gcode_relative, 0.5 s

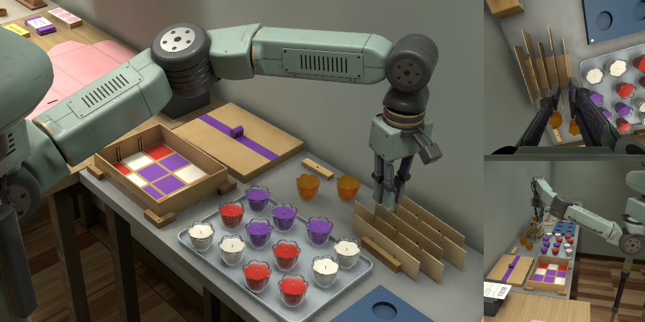R 608 -499 126, -1 1 -100, -83 55 1, 16. Base. Camera -364 -751 877, 72 39 -58, 48 -88 0

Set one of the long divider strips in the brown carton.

G91 G1 X7.2 Y-13.0 Z-36.4 A-0.2 B0.2 C6.8 S15.7
